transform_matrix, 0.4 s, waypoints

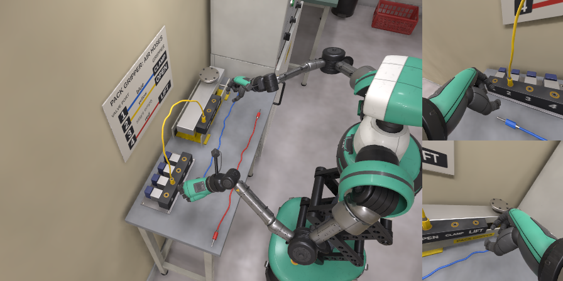R 591 -212 165, 39 16 -91, 78 -58 23, 18, tips 15 24 124, 15 70 126, 7 44 73, -10 40 65, -22 40 58. L 619 254 100, 43 -23 -88, -73 -66 -18, 17, tips 15 -24 124, 15 -70 125, 7 -43 72, -10 -40 65, -22 -39 59. Base. Camera 324 770 1188, 21 -56 -80, -94 -34 -1
right matrix: 0.493 0.778 0.391 0.591 0.797 -0.584 0.157 -0.212 0.350 0.234 -0.907 0.165; gripper: 0.018; thumb: 0.015 0.024 0.124; index: 0.015 0.070 0.126; middle: 0.007 0.044 0.073; ring: -0.010 0.040 0.065; little: -0.022 0.040 0.058
left matrix: 0.534 -0.730 0.426 0.619 -0.718 -0.658 -0.228 0.254 0.447 -0.185 -0.875 0.100; gripper: 0.017; thumb: 0.015 -0.024 0.124; index: 0.015 -0.070 0.125; middle: 0.007 -0.043 0.072; ring: -0.010 -0.040 0.065; little: -0.022 -0.039 0.059
base: 0.000 0.000 0.000

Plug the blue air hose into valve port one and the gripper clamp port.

right matrix: 0.354 0.914 0.198 0.586 0.932 -0.329 -0.150 -0.287 -0.072 0.238 -0.969 0.152; gripper: 0.017; index: 0.015 0.069 0.126; middle: 0.007 0.044 0.074; ring: -0.010 0.041 0.065; little: -0.021 0.039 0.060
left matrix: 0.401 -0.896 0.190 0.593 -0.916 -0.384 0.117 0.234 -0.032 -0.221 -0.975 0.105; thumb: 0.015 -0.025 0.124; index: 0.014 -0.069 0.125; middle: 0.006 -0.043 0.074; little: -0.021 -0.040 0.058
